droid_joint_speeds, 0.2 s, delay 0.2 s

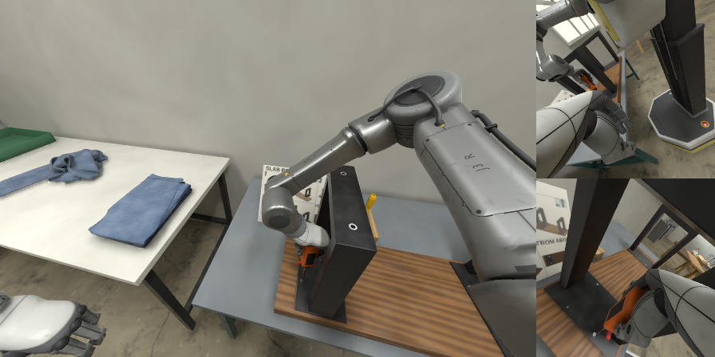R joints 104 35 -114 112 -83 86 3, 436 -139 904, 0 2 -100, -6 -100 -2, 36, tips 14 24 134, 26 75 136, 7 77 136, -11 67 131. L joints -29 56 33 132 -75 96 114, 229 362 950, 0 0 -100, -6 100 0, 22, tips 15 -32 134, 26 -70 135, 7 -69 135, -11 -44 71. Torso joints 708. Base. Head -2 37. Camera 141 -1 1421, 79 -3 -61, -4 -100 0

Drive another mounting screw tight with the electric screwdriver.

[0.00, 0.01, 0.00, 0.01, 0.00, 0.00, 0.00, 0.80, 0.000, 0.000, 0.000, 0.000, 0.000, 0.000, 0.000, 0.000, 0.000, -0.003, 0.010, 0.008, 0.00, 0.00, 0.00, 0.00, 0.00, 0.00, 0.00, 0.79, 0.000, 0.000, 0.000, 0.000, 0.000, 0.000, 0.000, 0.000, 0.000, 0.000, 0.000, 0.000, 0.000, 0.000, 0.000, 0.00, 0.00, 0.00]
